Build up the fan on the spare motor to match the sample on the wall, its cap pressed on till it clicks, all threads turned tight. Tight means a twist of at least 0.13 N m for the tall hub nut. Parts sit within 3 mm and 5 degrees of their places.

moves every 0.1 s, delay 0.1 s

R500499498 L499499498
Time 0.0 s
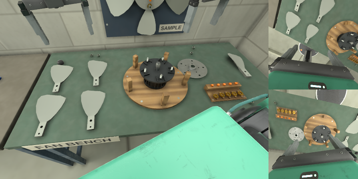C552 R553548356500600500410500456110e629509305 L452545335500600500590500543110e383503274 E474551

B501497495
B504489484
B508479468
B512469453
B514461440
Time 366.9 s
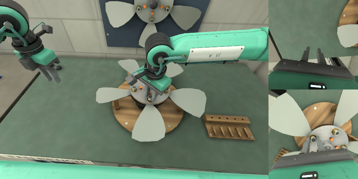C550 R513601326500600500416500555024e606542320 L422583333500600500594500465027e345547284 E503550

R501499499500439500500
R501499499500439500500e499505501
R501499499500440500500
R501500499500440500500
R501500499500440500500e499507501
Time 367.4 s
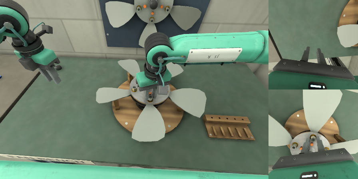C550 R513601326500600500413500451024e606545321 L422583333500600500594500465027e345547284 E503550

R501499499500452500476
R501499499500475500500
hold
hold
R501499499500514500500
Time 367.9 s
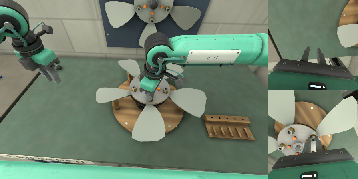C550 R513601326500600500451500413016e606546321 L422583333500600500594500465027e345547284 E503550

R501499499500537500500e501494499
R501499499500554500500
R501499499500560500500
R501499499500560500500
R501499498500560500500
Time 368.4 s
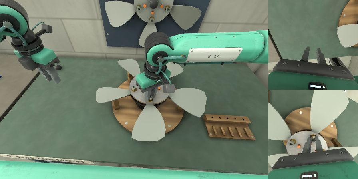C550 R513601326500600500404500471016e606543320 L422583333500600500594500465027e345547284 E503550

R501499498500561500500
R501499498500560500500e500492499
R500499498500561500500
R500499499500560500500
R500499499500561500500
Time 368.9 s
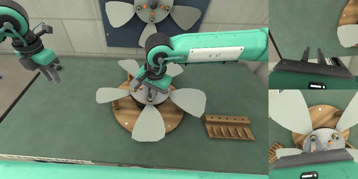C550 R513602326500600500431500572016e606541320 L422584333500600500594500465027e345547284 E503550

R500499499500560500500e499492499
R500499499500561500500
R500499499500560500500
R500498499500561500500
R500498499500560500500e498492499
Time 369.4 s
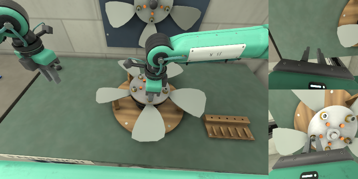C550 R513602326500600500532500595016e606537319 L422584333500600500594500465027e345547284 E503550

R500498499500560500500
R500498499500561500500
R500498499500561500500e498491499
R500498499500560500500
R500498499500560500500
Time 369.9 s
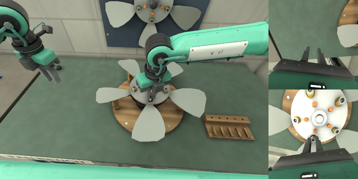C550 R513602326500600500599500516016e605532318 L422583333500600500594500465027e345547284 E503550

R500498500500561500500e499489498
R500498500500561500500
R500498500500561500500
R501498499500548500500
R501498499500524500500
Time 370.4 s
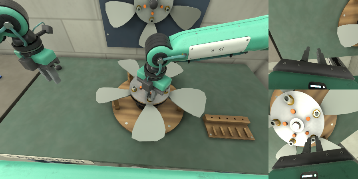C550 R513602326500600501561500421016e604527318 L422583333500600500594500465027e345547284 E503550

R501498499500507500500
hold
hold
R501498499500500500510
R501498499500500500508
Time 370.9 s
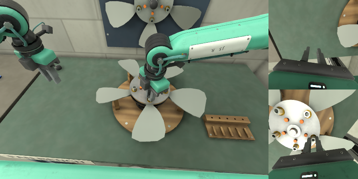C550 R513602326500600501551500414022e604527317 L422583333500600500594500465027e345547284 E503550

R501498499
hold
R501499499500487500500
R501500499500464500500
R501500499500446500500e502509502
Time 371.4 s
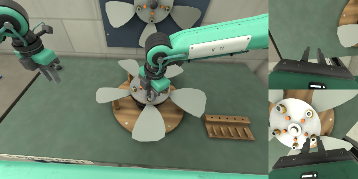C550 R513601326500600501569500428024e605529318 L422583333500600500594500465027e345547284 E503550

R501500499500440500500
R501499499500439500500
R501499498500440501500e502509501
R501499499500439501500
R501499499500439500500
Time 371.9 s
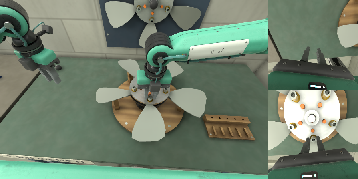C550 R513601326500600500596500527024e606533318 L422583333500600500594500465027e345547284 E503550

R501500499501440500500
R500500499501440500500e501508502
R501500498500440500500
R501499498500439500500
R501499499500439500500e501508501
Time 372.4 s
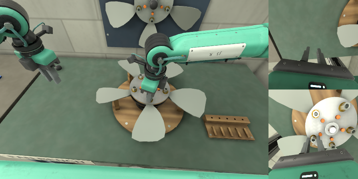C550 R513601326500600500521500598024e606538319 L422584333500600500594500465027e345547284 E503550

R501499499500439500500
R501499499500439500500
R501499499500440500500e502507501
R501500499500440500500
R501500499500439500500e500505501
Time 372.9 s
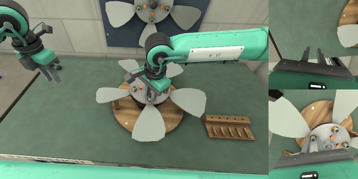C550 R513601326500600500423500564024e606541320 L422583333500600500594500465027e345547284 E503550

R501500499500439500500
R501499499500439500500
R501499499500439500500
R501499499500439500500e499506501
R501499499500440500500
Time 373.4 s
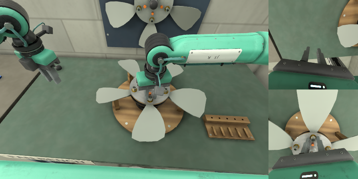C550 R513601326500600500408500461024e606545320 L422584333500600500594500465027e345547284 E503550

R501499499500439500500e498504501
R501500499500452500476
R501500499500476500500
hold
hold
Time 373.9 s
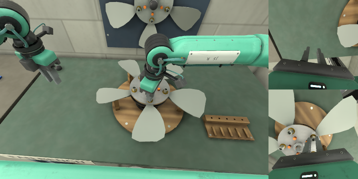C550 R513602326500600500451500413016e606547321 L422584333500600500594500465027e345547284 E503550

R501500499500513500500
R501500499500536500500
R501500499500554500500e500494499
R501500499500560500500
R501499499500561500500
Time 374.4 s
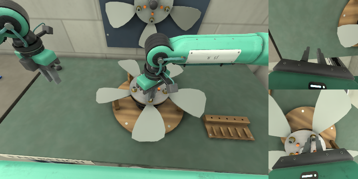C550 R513601326500600500408500461016e606544320 L422583333500600500594500465027e345547284 E503550

R501499499500561500500
R501499498500561500500e500494499
R501499498500561500500
R500499498500561500500
R500499499500560500500
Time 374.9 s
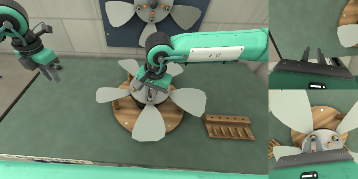C550 R513601326500600500423500564016e606541320 L422583333500600500594500465027e345547284 E503550

R500499499500561500500e498493500
R500499499500560500500
R500499499500560500500
R500499499500560500500e499492499
R500499499500561500500
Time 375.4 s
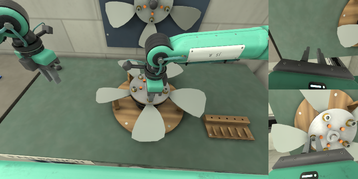C550 R513602326500600500520500598016e606538319 L422584333500600500594500465027e345547284 E503550

R500499499500561500500
R500499499500561500500e499492499
R500499499500561500500
R500499499500561500500
R500499499500561500500
